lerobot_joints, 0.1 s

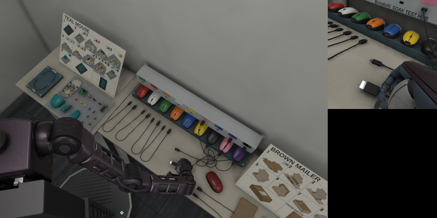R joints -23 25 86 41 73 -73 -69, 48 -540 -2, 25 33 -91, 80 -61 0, 0, tips 14 35 91, 16 42 92, 5 36 57, -8 34 50, -18 34 46. Torso joints 798. Base. Camera -248 -398 1293, 43 -9 -90, -16 -99 2
{"j1.pos": -23.4, "j2.pos": 25.3, "j3.pos": 86.3, "j4.pos": 40.6, "j5.pos": 72.9, "j6.pos": -72.6, "j7.pos": -68.9, "grip.pos": 0, "thumb_x.pos": 14.5, "thumb_y.pos": 34.7, "thumb_z.pos": 90.7, "index_x.pos": 16.0, "index_y.pos": 42.4, "index_z.pos": 91.6, "middle_x.pos": 5.2, "middle_y.pos": 36.4, "middle_z.pos": 56.8, "ring_x.pos": -7.9, "ring_y.pos": 34.4, "ring_z.pos": 50.4, "little_x.pos": -17.8, "little_y.pos": 33.8, "little_z.pos": 45.7, "t1.pos": 798.0, "forward.pos": 0.0, "left.pos": 0.0, "turn_left.pos": 0.0}

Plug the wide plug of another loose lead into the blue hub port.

{"j1.pos": -23.6, "j2.pos": 24.8, "j3.pos": 86.3, "j4.pos": 41.9, "j5.pos": 72.8, "j6.pos": -72.8, "j7.pos": -68.2, "grip.pos": 0, "thumb_x.pos": 14.8, "thumb_y.pos": 39.1, "thumb_z.pos": 88.7, "index_x.pos": 16.8, "index_y.pos": 38.6, "index_z.pos": 89.7, "middle_x.pos": 5.1, "middle_y.pos": 36.5, "middle_z.pos": 56.7, "ring_x.pos": -8.0, "ring_y.pos": 34.6, "ring_z.pos": 50.4, "little_x.pos": -17.5, "little_y.pos": 33.8, "little_z.pos": 45.8, "t1.pos": 798.0, "forward.pos": 0.0, "left.pos": 0.1, "turn_left.pos": 0.0}
